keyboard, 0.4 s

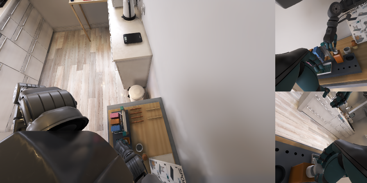R -92 729 -81, 12 95 28, -93 1 38, 21, tips 14 27 124, 24 64 126, 6 63 125, -10 43 56. L -343 645 -129, 20 98 5, -82 20 -53, 52, tips 15 -13 125, 23 -81 126, 7 -80 125, -10 -40 66. Base. Camera 888, 0 92 39, 100 0 0

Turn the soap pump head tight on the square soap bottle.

R> f1 e11 x15
